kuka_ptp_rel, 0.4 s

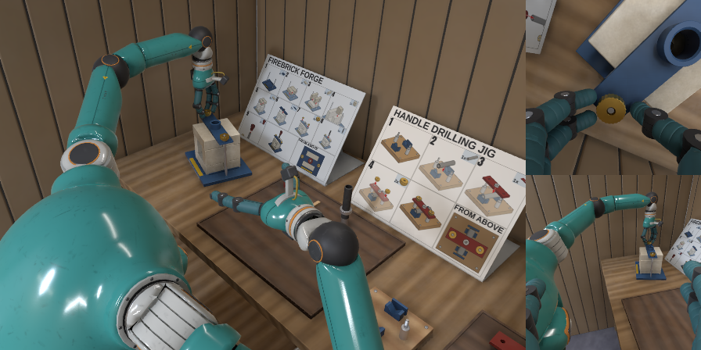R joints 54 64 20 139 128 -57 82, 301 -92 362, 1 99 -14, 100 -2 -1, 126, tips 0 -75 146, 12 74 147, -12 74 147. L joints 123 92 -102 60 -71 91 -154, 521 575 161, 1 -1 -100, -83 -56 0, 31, tips 0 25 145, 12 -24 146, -12 -23 146. Torso joints 400. Base. Camera -75 -728 895, 43 70 -57, 85 -53 0

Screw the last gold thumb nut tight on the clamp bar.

R: PTP_REL {A1 0.14, A2 0.08, A3 -0.01, A4 -0.01, A5 0.03, A6 0.04, A7 0.07}
L: PTP_REL {A1 2.06, A2 -0.49, A3 -3.12, A4 -0.53, A5 1.20, A6 -0.52, A7 43.60}
L: GRIP(32.5)
L: SET_index({index_x 0.0, index_y -1.0, index_z 0.1})
